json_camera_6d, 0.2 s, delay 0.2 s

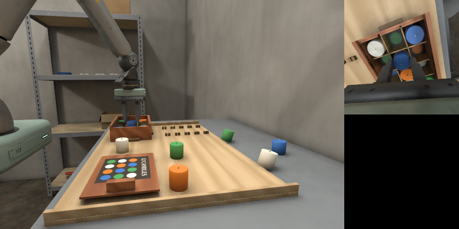R -161 19 727, 1 99 16, -100 0 9, 37. Base. Camera 1013, -1 -99 -16
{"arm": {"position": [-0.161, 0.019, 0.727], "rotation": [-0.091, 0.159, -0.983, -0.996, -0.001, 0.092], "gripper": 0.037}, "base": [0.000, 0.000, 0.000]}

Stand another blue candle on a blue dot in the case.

{"arm": {"position": [-0.161, 0.033, 0.729], "rotation": [-0.093, 0.160, -0.983, -0.996, -0.002, 0.094], "gripper": 0.000}, "base": [0.000, 0.000, 0.000]}
